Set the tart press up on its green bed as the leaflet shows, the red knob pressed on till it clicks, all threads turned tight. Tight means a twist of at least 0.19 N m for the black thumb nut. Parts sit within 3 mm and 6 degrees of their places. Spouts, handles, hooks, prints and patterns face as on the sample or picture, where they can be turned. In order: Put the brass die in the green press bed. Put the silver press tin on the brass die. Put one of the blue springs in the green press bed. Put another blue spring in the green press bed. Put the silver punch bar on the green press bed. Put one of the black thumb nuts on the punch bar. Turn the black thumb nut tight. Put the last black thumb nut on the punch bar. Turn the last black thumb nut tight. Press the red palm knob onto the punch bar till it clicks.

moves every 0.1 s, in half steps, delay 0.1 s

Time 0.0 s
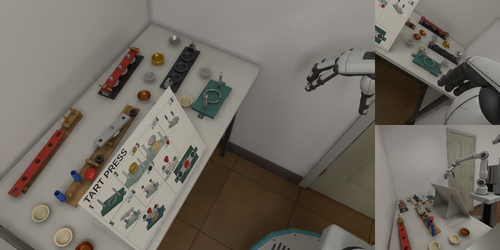C558 R620676383500600500417500556136t521485675i530648677m506649678r482650673l460647646e636608267

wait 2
Ri501500500m501500500r500485502l500497502
Ri503500500m502500500r501441491l502469509
Ri503500500m503500500r502417458l509424494
Rr503432425l510415454
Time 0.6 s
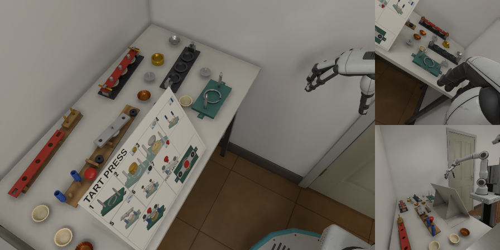C558 R620676383500600500417500556136t521485675i532648677m507649678r483605669l462624654e636608267

Rr502471436l506448436
Rr501495468l501487452
Rl500502483
Rr501500497l501500495
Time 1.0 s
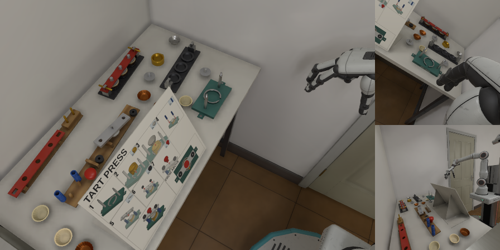C558 R620676383500600500417500556136t521484675i533648677m509649678r485557596l469554590e636608267

Rl501500497 B503499500
Rl501500497 B511496500
R498500501 B522492500
Rl500501498 B533489500
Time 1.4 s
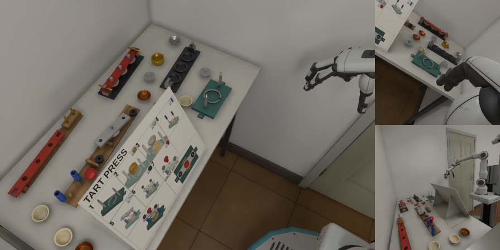C558 R618676386500600501417499556136t521484675i533648677m509649678r486557594l470554586e635608268

B543486500
B551483500
B557481499
B560480499
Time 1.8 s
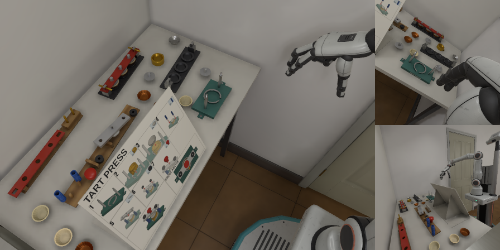C558 R606676402500600501417499556136t521484675i533648677m509649678r486557594l470555585e624608283

B561479500
B562479500
B560479500
B556481500
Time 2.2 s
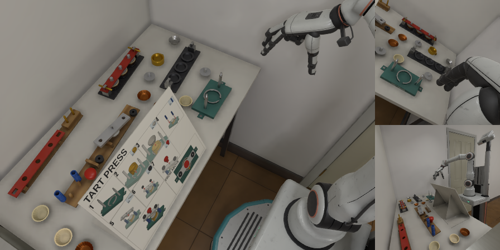C558 R589676425500600500417500556136t521484675i533648677m509649678r486557594l470555585e607608305

B551483500
B542486499
B533489499
B523492500
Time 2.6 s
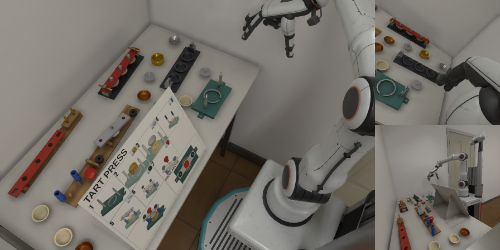C558 R576676442500600500417500556136t521484675i533648677m509649678r486557594l470555585e593608324

B511496500
hold
hold
hold
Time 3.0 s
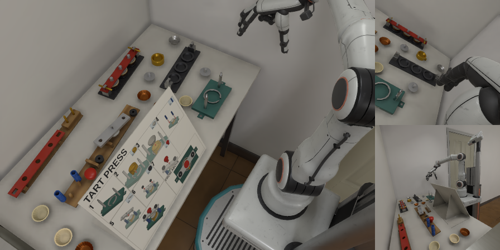C558 R573676446500600500417500556136t521484675i533648677m509649678r486557594l470555585e589608329

hold
hold
hold
R497498500i501498501
R488496504500502500500t500506501i501491501m500494500
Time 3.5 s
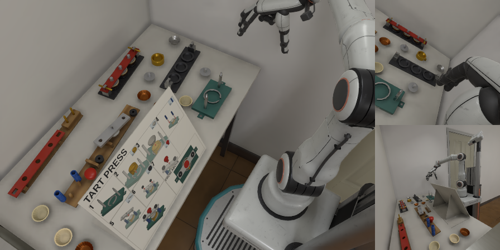C558 R573676446500600500417500556136t521484675i533648677m509649678r486557594l470555585e589608329

R474498509500506500500t500511502i500486501m500488500
R452508519500510500500t500511501i500489500m500488500
R430518527500514500500t500512500i500490500m500488500
R414530532503518500500t500510500i500489500m500488500
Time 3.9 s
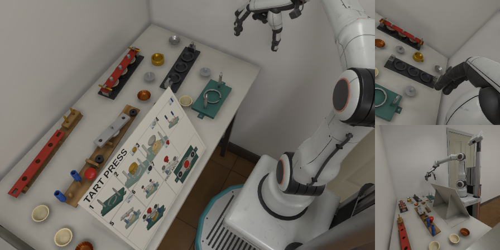C558 R566677449500600500421500561118t521496677i534633678m509637678r486557594l470555585e589608330

R408536534503520500500t500511500i500489500m500488500
R405540534504520502500t500511500i500490500m500488500
R407542535504520502500t500510500i500489500m500488500
R408542534504520502500t500510500i500496500m500495500
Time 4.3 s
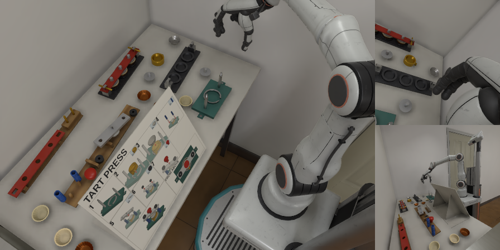C558 R546685457500600499430501572088t522511677i534619678m509621678r486557594l470555585e589608335

R407542536504520502500t500508500i500496500m500495500
R409544536504518502500t500503500
R411546535504518502500t500498500i500499500m500499500
R408548534504520502500t500505499i500496499m500497499r499500499l501500499
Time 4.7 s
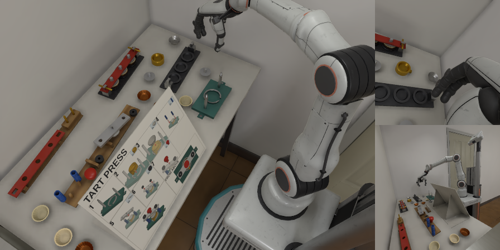C558 R527695464500600499442501581074t522518677i534614678m509614678r486557594l470555585e585609344

R408548534505520504500t500501500i500499500m500499500r499500500l501500500
R413548533507518502500t500504500i500498500m500497500l500500499
R413550533504518502500t500499500i500501500m500500501r500500501l500500501
R411552532504518502500i500501500l501500500
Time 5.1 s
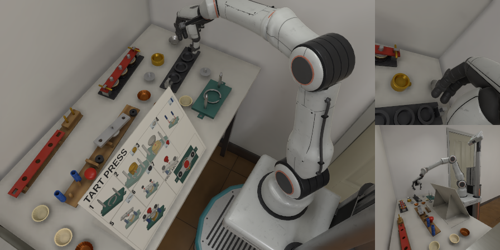C558 R507706472500600501454499589070t522521677i534612678m509612678r486557593l470555584e576613356

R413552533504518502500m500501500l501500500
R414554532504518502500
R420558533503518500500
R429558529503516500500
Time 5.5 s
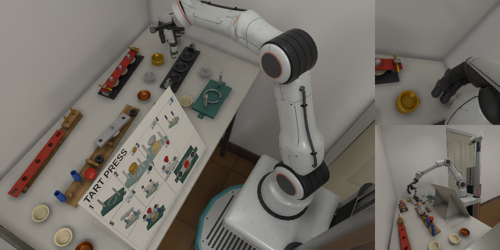C558 R488717479500600501467499594072t522520676i534613678m509613678r486557594l470555585e563621368

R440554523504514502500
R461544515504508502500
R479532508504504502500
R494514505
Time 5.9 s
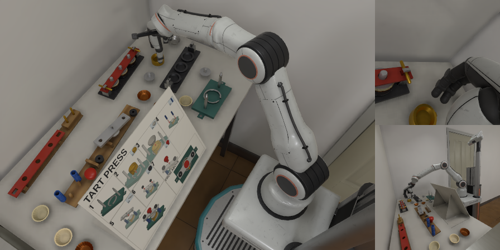C558 R477729484500600501475499597072t522520676i534613678m509613678r486557594l470555585e552630376

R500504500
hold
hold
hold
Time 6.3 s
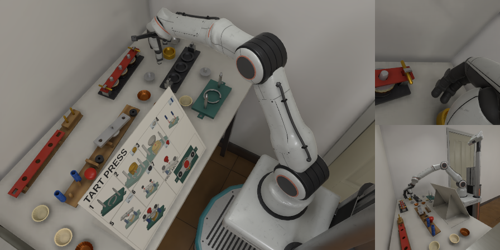C558 R476730484499600503475497597072t522520676i534613678m509613678r486557594l470555585e552631376

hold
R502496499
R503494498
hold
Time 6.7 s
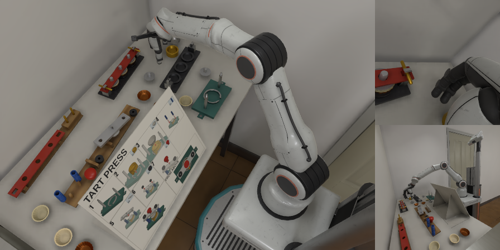C558 R476730484499600503475497597072t522520676i534613678m509613678r486557594l470555585e552631376

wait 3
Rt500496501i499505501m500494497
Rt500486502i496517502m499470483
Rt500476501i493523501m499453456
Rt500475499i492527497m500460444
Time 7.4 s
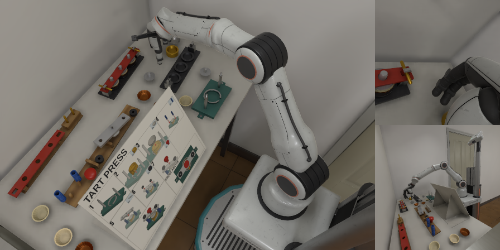C558 R477730484499600503475497597075t521514678i532621680m508601672r486557594l470555585e552631376

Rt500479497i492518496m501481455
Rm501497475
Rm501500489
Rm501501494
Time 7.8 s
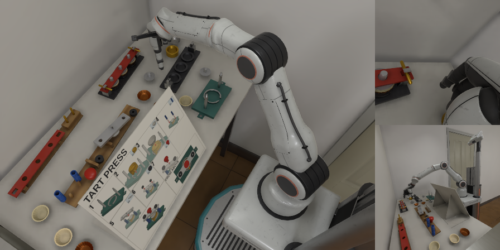C558 R477730484499600503475497597098t521485676i522648676m508561611r486557594l470555585e552631376

Rt500507501i500497501m500500497
R508492504500498500500t500513502i500492502
R518484511500496500500t500516501i500489502
R538482527500492500500t500512500i500489500
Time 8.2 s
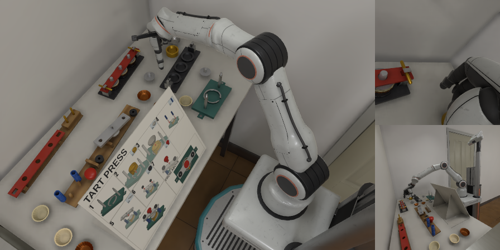C558 R477729485499600503475497597090t522492677i522644678m509562606r486557594l470555585e552631376

R552488539500488500500t500510500i500489500
R558498544500488500500t500511500i500489500
R554506542500488500500t500513500i500488500
R540512530500492500500t500511500i500489500
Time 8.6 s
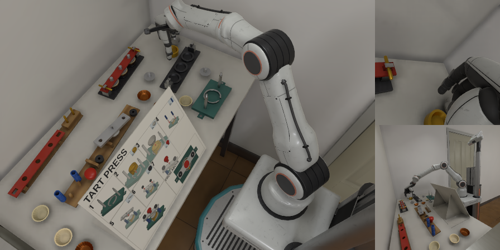C558 R486727492499600503467497594066t522508677i522629678m509562606r486557594l470555585e557630379

R525512516500496500500t500509500i500489500
R509506506501498502500t500501500i500496500
Rt501514499i501485499m500500497r500501497l500501497
R500498497t500501500i500497500m501500500r500501500l500501500
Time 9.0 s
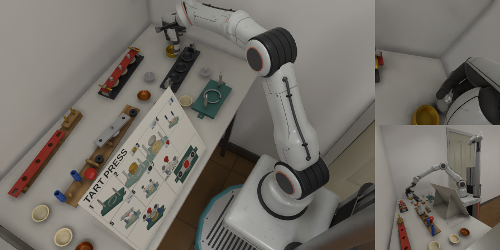C558 R492730497499600502463497593048t522519677i522615678m509562606r486557594l470555585e559632382

Rt500509499i500490499m500500499r500500499l500500499
Rt499495500i499504500m500500502r500500502l500499502
hold
Rm500500501r500500501
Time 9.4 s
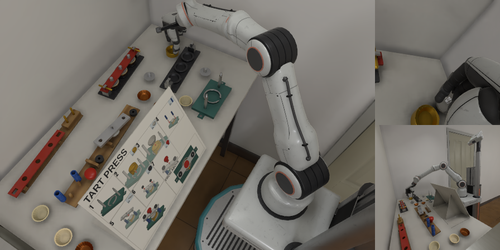C558 R492730497499600503463497593037t522526676i522607678m509562604r486557593l469556584e559631382

R500498497l501500500
hold
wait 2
R500506497
R499514498
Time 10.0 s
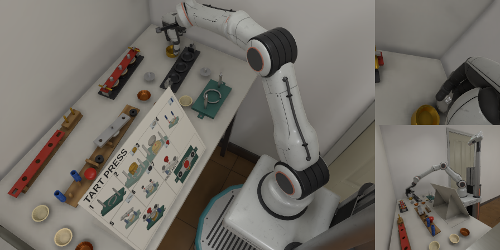C558 R492730497499600503463497593044t521521676i521612678m509562606r486557594l470555585e559631382

R500524500499502498500
R502524499
R502520496500500500500
R500512497
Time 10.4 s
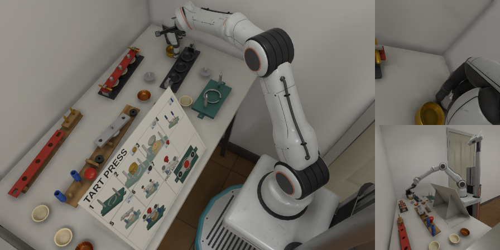C558 R492734497500600502464498593044t521521677i521612678m509562606r486557594l470555585e558633383

R502504499
hold
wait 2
Rt500504500i500497500
Rt500510500i500492500
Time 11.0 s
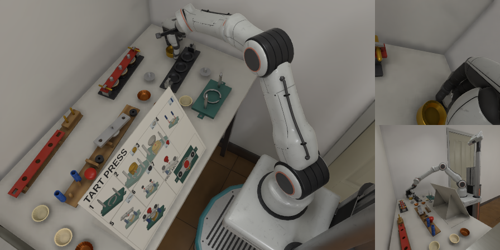C558 R492736497499600502464498593044t521521676i521611678m509562606r486557594l470555585e558633384

Rt500513500i500488500
Rt500503500i500497500
Rt501509498i501490498m500500497r500500497l500501497
Rt502521495i503479495m500499495r500500496l501500496
R500496497t502529493i503472493m500500495r500500496l501501496
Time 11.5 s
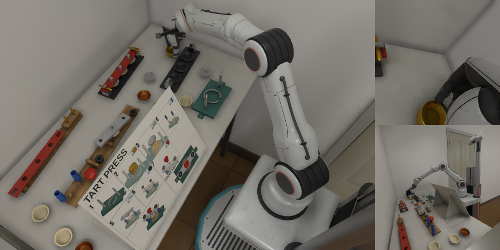C558 R492736497499600502464498593031t521530676i521604678m509562604r486557592l470556583e558633384

R504484495500502500500m500500495r500500496l501501496
R509472488500508500500t503530492i504470492m500500496r500500496l501501496
R516456475501516502500m500500496r500501496
R524446462500524500500m500500496r500501496l500501497
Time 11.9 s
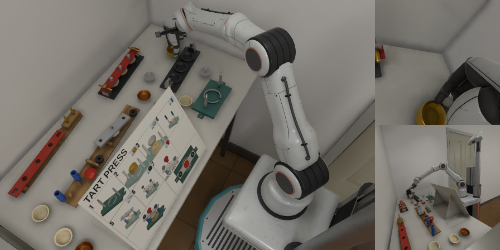C558 R493733495499600502468498595030t521531676i522604678m509561597r486557587l470557578e558632382

R529448453502532499500m500500496r500501496l500501497
R533454448500536497500m500500496r499501496l500501497
R535460443499536498500m500501496r499501497l500501497
R536462445499536498500
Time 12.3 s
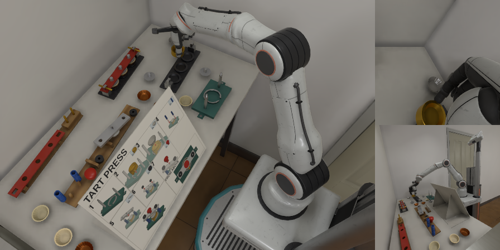C558 R499725486499600503488497599030t522532676i523604678m509562593r486558582l470558575e562624372

R535466446499536498500m500502498r500502498l500501498
R535468446499536496500
R535470443498536497500
R535472443498538497500
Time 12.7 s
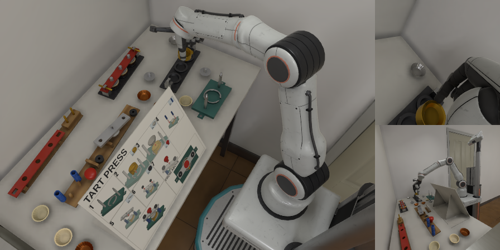C558 R507718474500600503518497598031t522532676i523604678m509564589r486560580l469559572e565618362

R536474445498538497500
R536476445498536497500
R536478445499536498500
R535478446499536498500
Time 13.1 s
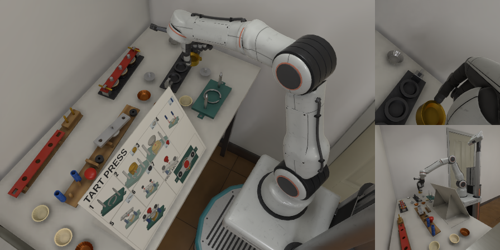C558 R515713462500600503544497590031t522532676i523604678m509564589r486560580l469559572e568615355

R535480446498536497500
R536482445496538498500
R536486445496538498500
R536488445498536497500
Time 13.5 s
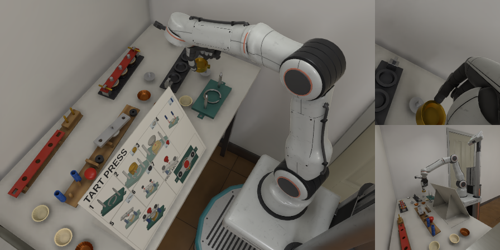C558 R522710450501600503567498574031t522532676i523604678m509564589r486560580l469559572e570613350

R536492445498536497500
R536496445497536500500
R535504446497536500500
R533512450496534498500
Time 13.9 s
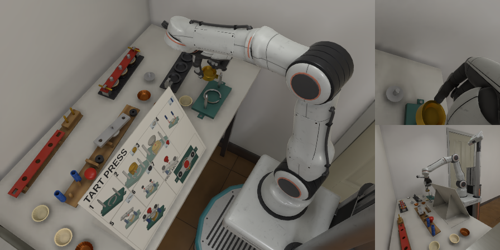C558 R530710439501600502584498554031t522532676i523604678m509564589r486560580l469559572e572611347

R525528461496526498500
R516542475499516498500
R510558487499508498500
R505562496
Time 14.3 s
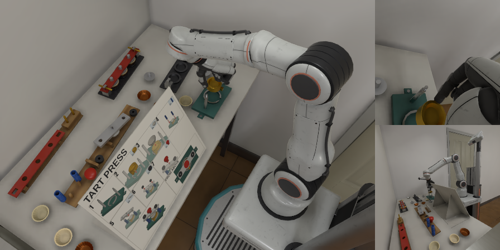C558 R534717432502600502592498539031t522532676i523604678m509564589r486560580l469559572e572611347

R502554499
R502534499
R502514499
Rt504530492r499501499
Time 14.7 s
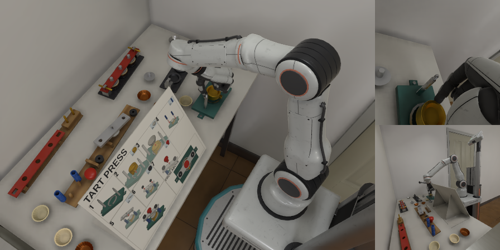C558 R534728432502600501592497538031t522532676i523604678m509564589r486560580l469559572e568613351

R502494499
hold
hold
hold
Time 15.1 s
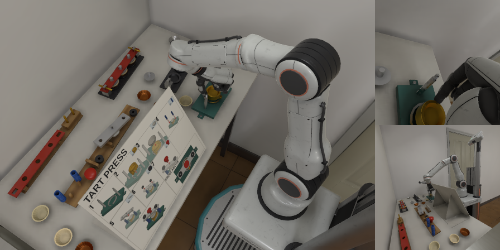C558 R534728432502600501592498538031t523531676i523604678m509564589r485561579l469559572e568613351

hold
R503496500
hold
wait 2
R499498498494500499500
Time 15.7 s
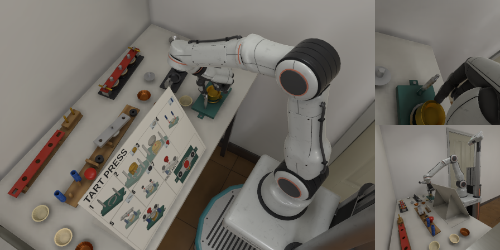C558 R534729432502600501592498538031t523531676i523604678m509564589r485561579l469559572e568613351

R497500500490500497500
R498506501492500496500
R498508501496498498500
R502510499
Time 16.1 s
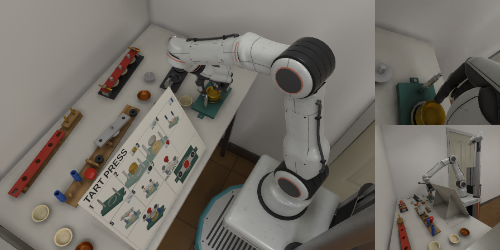C558 R534730432504600496592498539031t523531676i523604678m509564589r485561579l469559572e566614353

R502510499
hold
R502498499
hold
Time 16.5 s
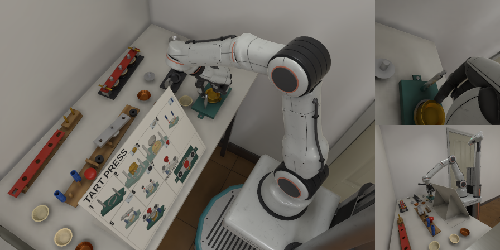C558 R534732432504600495592498539031t523531676i523604678m509564589r485561579l469559572e565615355

hold
R502498499t501523495i502477495
Rt500508499i500492499
Rt500499500i500501500
